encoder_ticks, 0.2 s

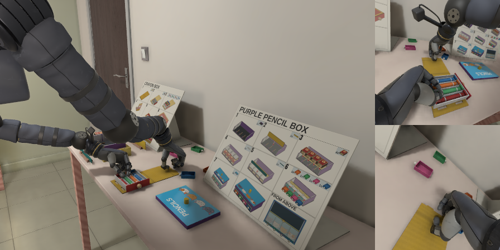R joints 37 2 -43 47 4 -58 52, 613 -88 -1, -16 4 -99, 96 -24 -17, 10, tips 17 29 106, 18 64 108, 6 43 74, -10 40 66, -21 39 60. L joints 6 17 -36 78 75 -30 -6, 439 -11 25, -18 -75 -64, -97 25 -1, 0, tips 15 -37 123, 16 -56 125, 7 -44 74, -10 -40 66, -21 -39 60. Torso joints 814. Base. Camera -131 -782 506, 74 60 -29, 63 -77 0
2465,2070,1564,2587,2095,1389,2637,10,17,29,106,18,64,108,6,43,74,-10,40,66,-21,39,60,2118,2244,1643,2940,2905,1702,1984,0,15,-37,123,16,-56,125,7,-44,74,-10,-40,66,-21,-39,60,814,0,0,2048

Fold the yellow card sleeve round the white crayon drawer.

2467,2068,1564,2579,2097,1391,2635,10,17,28,106,17,65,108,6,44,74,-10,40,66,-20,39,60,2118,2243,1641,2930,2906,1701,1978,13,7,-26,125,14,-65,127,7,-43,74,-10,-40,66,-21,-39,60,813,0,0,2048
